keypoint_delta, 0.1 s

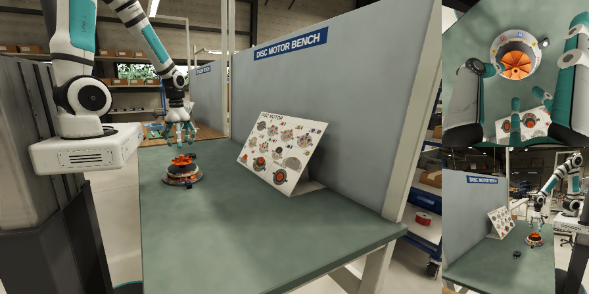R -181 220 835, 3 100 0, 88 -2 48, 70, tips 0 -43 146, 112 -36 130, 25 34 146, -25 35 146, -111 -36 131. Base. Camera 389, 0 28 96, 100 1 0

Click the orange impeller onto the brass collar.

R500456500499500500499501500t500500500i502499498m500500500r500500500l498499498 B500500500
